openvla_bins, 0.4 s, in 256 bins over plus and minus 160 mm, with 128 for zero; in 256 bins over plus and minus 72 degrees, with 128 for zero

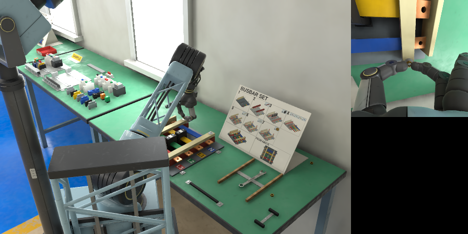R 50 3 2001, -9 77 63, -61 -54 58, 6, tips 0 -16 158, 30 122 160, 0 13 160, -30 124 157. Base. Camera 1066, -4 -87 -49

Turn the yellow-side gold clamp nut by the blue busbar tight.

128 129 128 131 183 159 0 128 132 126 128 119 136 128 123 126 128 120 134 128 128 128
